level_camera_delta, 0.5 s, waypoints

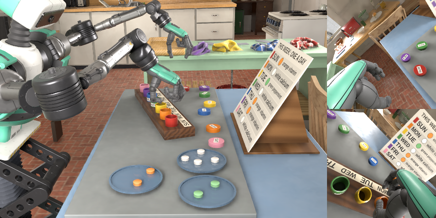R -2 360 1060, -5 100 -1, 99 5 14, 16, tips 17 25 107, 17 69 107, 6 43 74, -10 41 64, -22 40 58. L 55 300 1522, -1 100 0, -99 -1 12, 47, tips 15 -16 125, 24 -78 125, 6 -78 126, -10 -40 66, -22 -39 60. Base. Camera 434, -1 33 94, 100 3 0

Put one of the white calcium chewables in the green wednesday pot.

R567503311501500496500t500500500i500500500m500500500r500499501l501499502 L500500500500500500499t500500500i500499500m500500500r500499499l500500500 B500500500
